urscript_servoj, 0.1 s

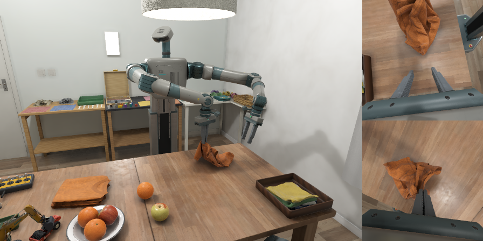R joints 89 -1 -108 83 91 -72 63, 569 115 161, 0 0 -100, 36 -93 0, 2. L joints 71 65 -87 95 95 -69 -62, 571 409 141, 1 -27 -96, -100 -2 0, 60. Torso joints 774. Base. Camera 1723 -375 712, -91 27 -32, 28 96 0
servoj([1.5566, -0.0142, -1.8787, 1.4530, 1.5894, -1.2642, 1.0951]) # right
rq_move(250) # right
servoj([1.2471, 1.1414, -1.5193, 1.6665, 1.6501, -1.2016, -1.0867]) # left
rq_move(135) # left
set_torso([0.774])
set_base([0.000, 0.000, 0.0000])

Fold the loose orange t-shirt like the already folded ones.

servoj([1.6111, 0.0068, -1.8484, 1.4852, 1.6331, -1.2997, 0.9271]) # right
rq_move(255) # right
servoj([1.2146, 1.1658, -1.4860, 1.6311, 1.7671, -1.1636, -1.1911]) # left
rq_move(127) # left
set_torso([0.778])
set_base([0.000, 0.000, 0.0001])
